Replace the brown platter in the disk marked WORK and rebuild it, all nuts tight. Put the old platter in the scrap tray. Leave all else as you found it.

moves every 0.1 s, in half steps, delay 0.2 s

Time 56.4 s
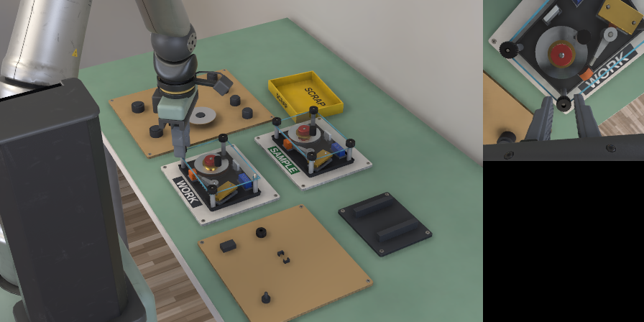C537 R469704527500600500460500408025e448567488

R500500500500618500500
R500500500500618500500
R500500500500616500500
R500500500500616500500e458508520
R500500500500616500500
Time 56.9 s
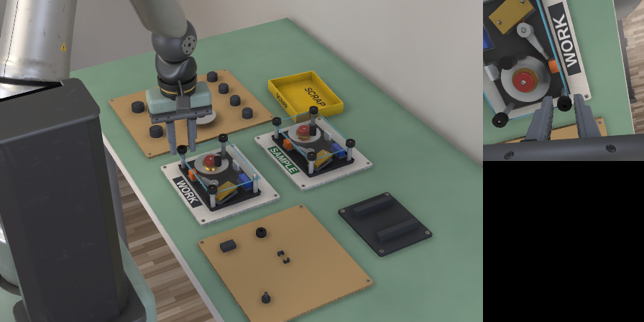C537 R469704528500600500400500496025e438568493

R498500501500616500500
R499500498500618500500
R500500500500616500500
R500500500500616500500
R502500499500616500500
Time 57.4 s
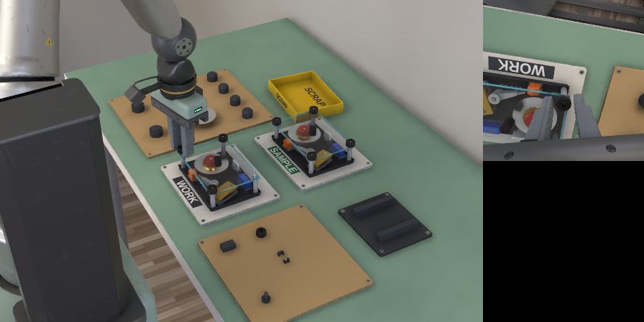C537 R469704528500600501453499588025e427570498

R500500500498616501500
R500500500498618501500
R500500500499618498500
R500500500499616498500
R500502500500616500500
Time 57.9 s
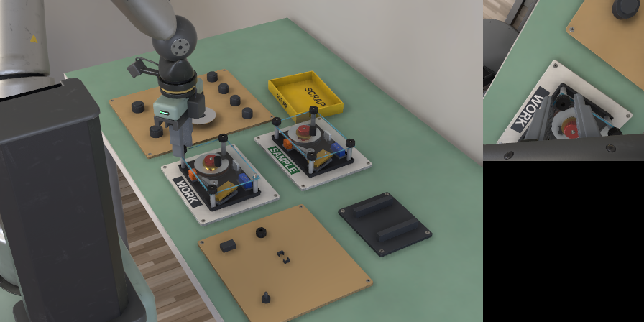C537 R469704528500600500559500581025e416576504

R500502500500616500500e453534524
R500500500499616498500
R498500501499618498500
R500500500500610500500
R500500500500568500500
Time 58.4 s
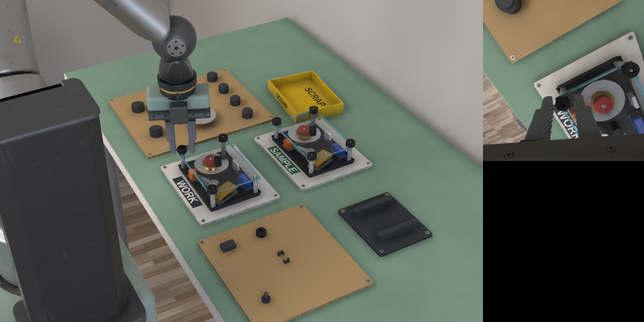C537 R469704528500600500599500484025e404585510

hold
hold
R502500499500500500500
hold
R500500500500498500485
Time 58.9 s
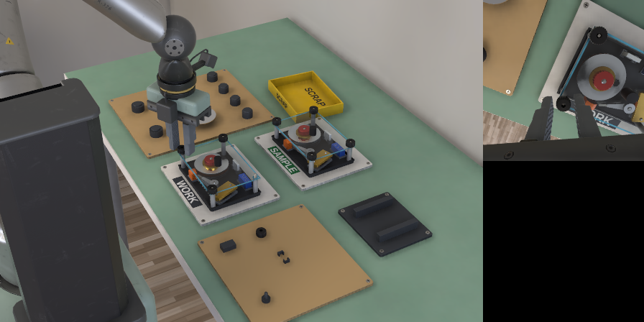C537 R469704528500600500583500445025e401588512

R500500500500490500500
R499500498500474500500
R499500498500438500500
R499500498500402500493
R501500497500384500500e536468482
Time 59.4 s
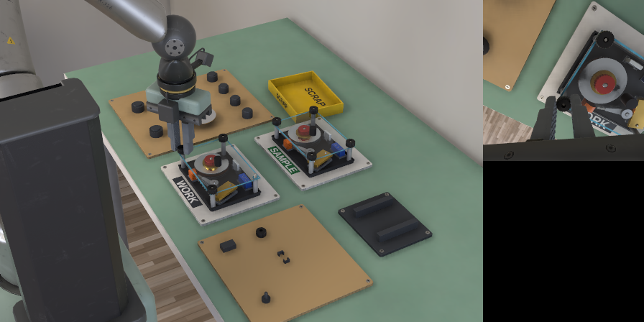C537 R469704528500600500594500466017e404585510

R501500497500382500500
R501500497500382500500
R501500497501382502500
R502500499498382501500
R502500499498382501500
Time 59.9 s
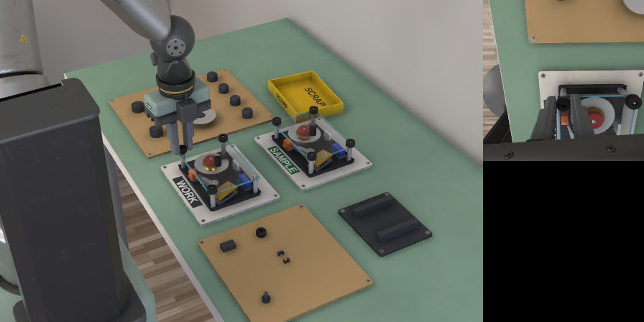C537 R469704528500600501572499569016e415576504

R502500499500382500500
R504500499501382502500
R504500499500382500500
R502500499500384500500e535488484
R503500501500384500500
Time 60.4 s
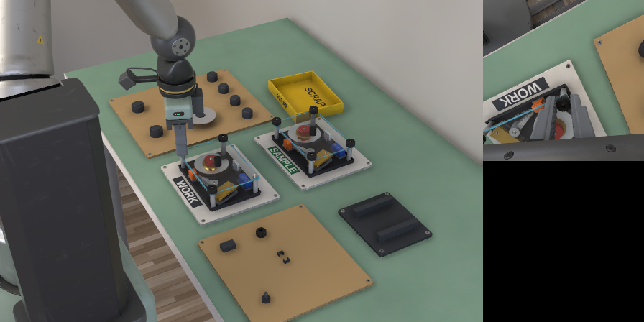C537 R469704527500600500469500595016e427570498

R503502501500382500500
R503502501500382500500
R503502501500382500500
R503502501500382500500
R503502501500382500500
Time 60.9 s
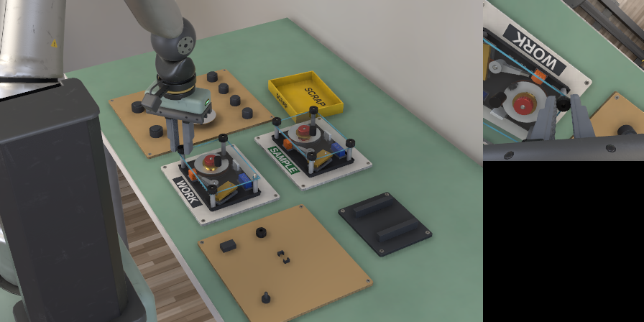C537 R469704527500600500401500514016e437568494

R501502502500382500500
R501502502500382500500
R501502502500382500500
R501502502501382502500
R500502500501382502500
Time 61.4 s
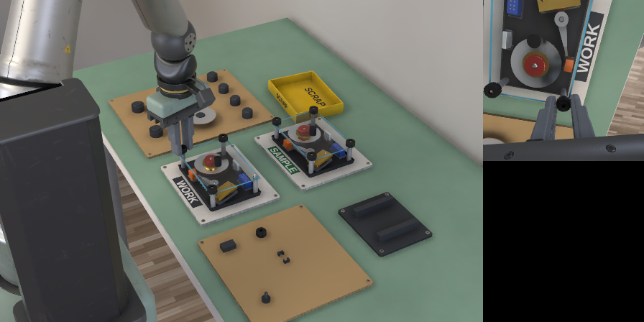C537 R469704527500600499444499417016e446567489

R500502500500382500500e527500485
R500502500500384500500
R500500500501384502500
R500498500501382502500
R500496500500390500500
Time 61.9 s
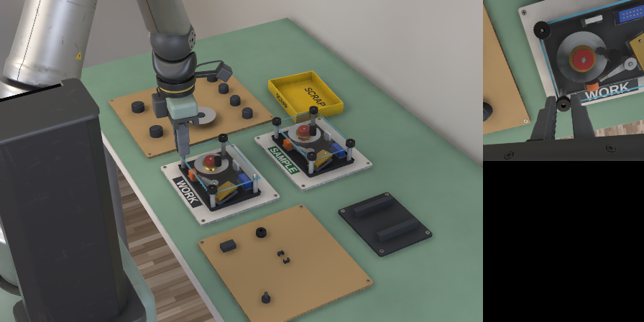C537 R469704528500600500550500413016e455567484

R500498500500434500500
R500500500500478500500
R500500500
R500500500500500500500
hold
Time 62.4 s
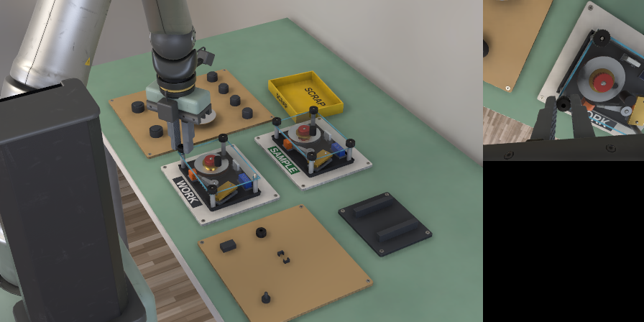C537 R469703528501600500587500450016e460567482

R500496500500508500500
R500482500500550500500
R505468496500594500500
R526468477500612500500
R550478454500616500500
R573488434500616500500
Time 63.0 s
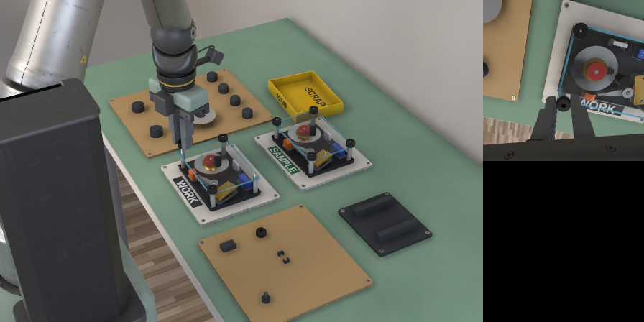C537 R470698527500600500554500416016e454564479

R585496421500614500500
R592500416498616501500
R592502416497616499500
R590502417497614499500
R589508420499614498500
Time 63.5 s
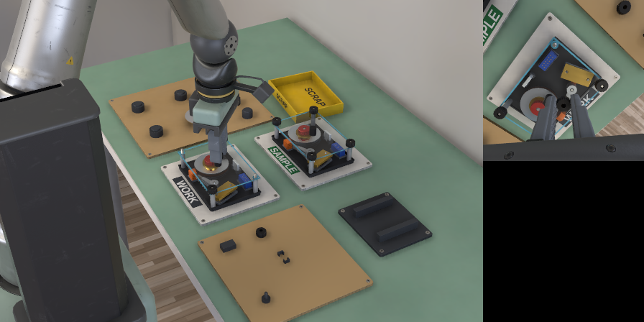C537 R492696507499600500448500414016e457562472

R583530426499614498500
R569554437500614500500
R542564463500616500500
R516562484499608498500
R502546499499566498500
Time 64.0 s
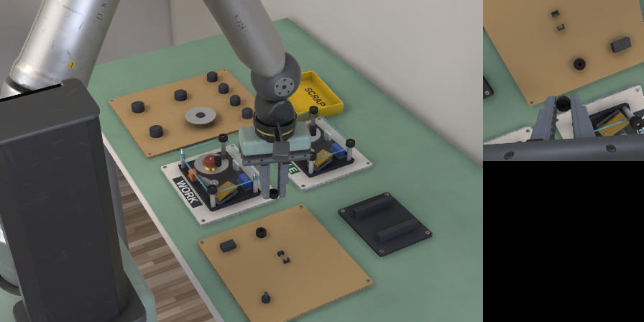C537 R514705487499600500400499508016e470570476

R500530500500522500500
R500516500
R499508503
R498504501
hold
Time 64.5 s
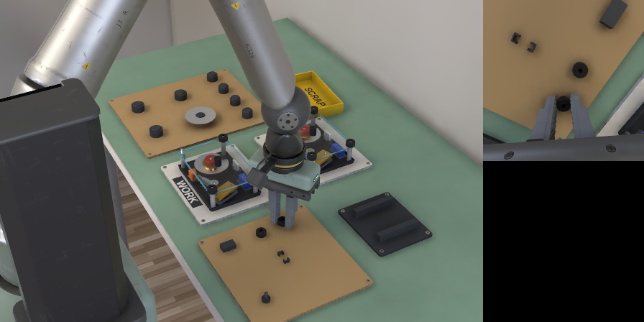C537 R514714487500600500412500547016e474575481

hold
R500502500500500500510
hold
R500500500
hold
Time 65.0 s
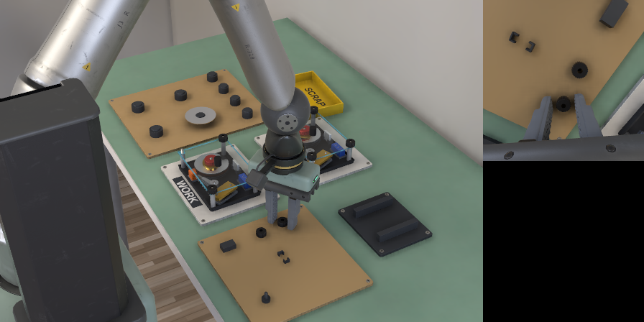C537 R514715487500600500412500547026e475575481

R500490500500524500500
R500472500498568501500
R493452511498600501500
R487440525500610500500
R479442543499610498500
R468454561500610500500
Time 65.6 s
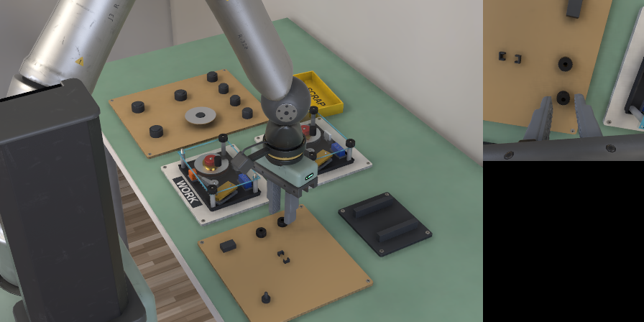C537 R514707488500600500449500586026e463571486

R462472574500612500500
R461488578500610500500e422520564
R460496581500610500500e423530566
R458498582500610500500e423534560
R458500582500610500500e424538555
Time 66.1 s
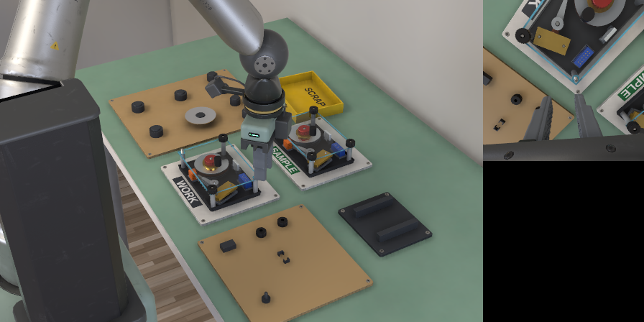C537 R504698506500600500549500587026e441574501

R458502582500610500500e424544551
R460502581500612500500e425548546
R461502578500612500500
R465510565500610500500
R477524544500610500500
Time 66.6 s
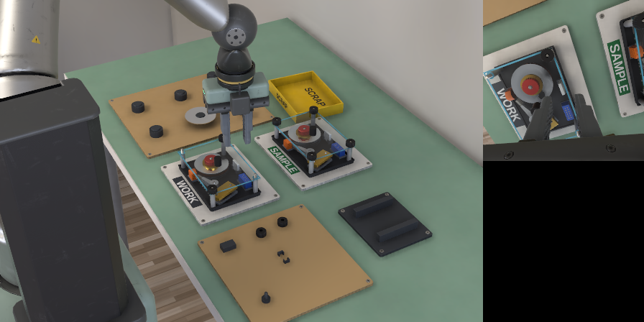C537 R493698529500600500600500500026e420586515

R489530523500612500500
R496524508499610498500
R498518501499586498500
R500510500500542500500
R502506499
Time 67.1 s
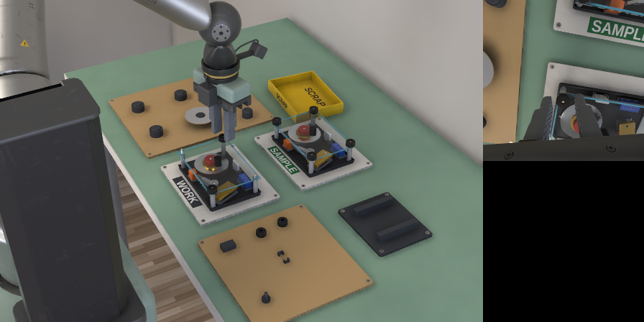C537 R488703537500600500552499415026e411599522

hold
hold
hold
R500500500500490500483
R500500500500474500500
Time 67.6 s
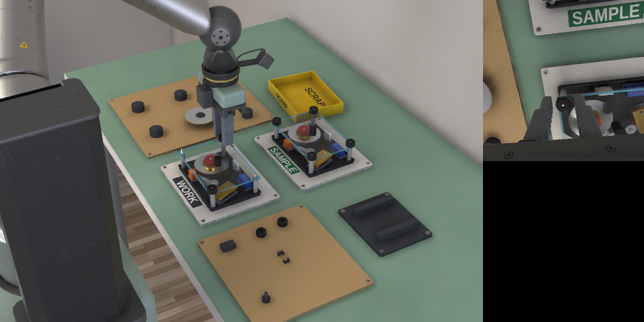C537 R488705537500600500543500410026e412600523

R500500500500436500500e510484492
R500500500500400500500
R500500500500386500492
R499500498501382502500e529464480
R501500497501382502500
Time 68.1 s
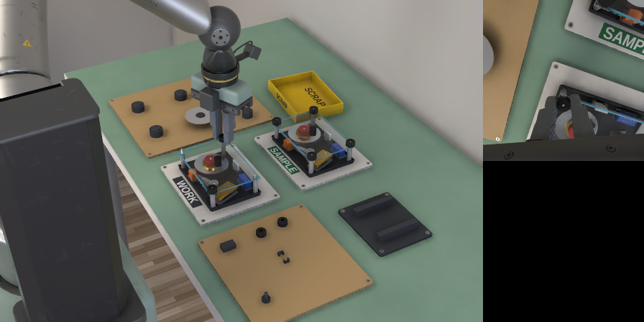C537 R488705537501600500590499457017e416594520

R501500497501382502500
R502500499501382502500
R502500499500382500500
R502500499500382500500
R502500499500382500500
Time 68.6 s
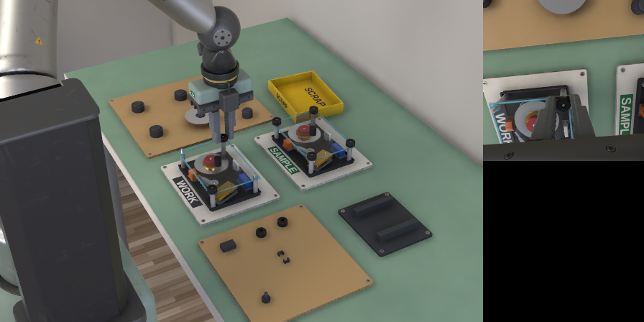C537 R488705537500600500578499563017e425585514

R502500499498382501500e535478480
R502500499498384501500
R502500499501384502500
R502500499501382502500
R502500499500382500500
